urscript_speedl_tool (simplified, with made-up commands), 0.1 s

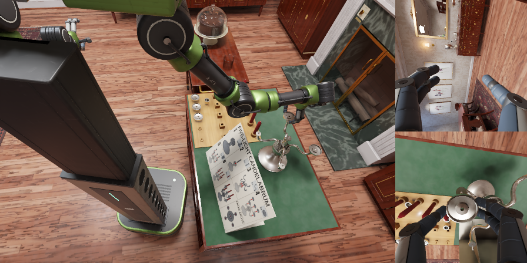R 473 793 597, -1 100 -4, 33 -4 -94, 49, tips 0 -33 145, 12 34 147, -12 33 147. L -559 585 926, -12 18 98, 2 98 -18, 80, tips 0 49 146, 12 -48 147, -12 -48 147. Base. Camera 1817, 2 85 53, 100 -2 0

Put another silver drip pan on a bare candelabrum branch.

right: speedl(in_tool([0.034, -0.004, 0.028, 0.00, 0.00, 0.00]), a=5)
right: rq_move(186)
right: set_thumb([0.000, 0.000, 0.000])
right: set_index([0.000, 0.000, 0.000])
right: set_middle([0.000, 0.000, 0.000])
left: speedl(in_tool([0.000, 0.000, 0.000, 0.00, 0.00, 0.00]), a=5)
left: rq_move(93)
left: set_thumb([0.000, 0.000, 0.000])
left: set_index([0.000, 0.000, 0.000])
left: set_middle([0.000, 0.000, 0.000])
set_base([0.000, 0.000, 0.00])
